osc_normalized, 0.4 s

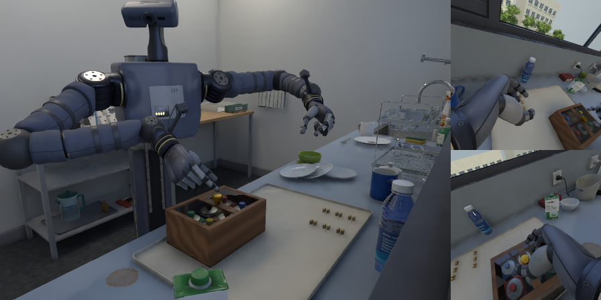R 509 -49 158, 34 68 -65, 89 -46 -2, 34, tips 15 12 124, 15 80 126, 6 44 74, -10 40 66, -21 39 59. L 499 302 247, 17 -80 -58, -98 -21 0, 17, tips 15 -24 124, 15 -70 126, 6 -44 74, -10 -40 66, -22 -39 60. Base. Camera 1123 -412 431, -81 53 -26, 54 84 0

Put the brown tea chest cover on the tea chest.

[-0.013, -0.420, 0.309, 0.032, -0.028, 0.110, 0.29, 0.000, 0.000, 0.000, 0.000, 0.000, 0.000, 0.000, 0.000, 0.000, 0.000, 0.000, 0.000, 0.000, 0.000, 0.000, 0.000, 0.000, 0.000, 0.000, 0.000, 0.000, 0.63, 0.000, 0.000, 0.000, 0.000, 0.000, 0.000, 0.000, 0.000, 0.000, 0.000, 0.000, 0.000, 0.000, 0.000, 0.000, 0.000, 0.000, 0.000]
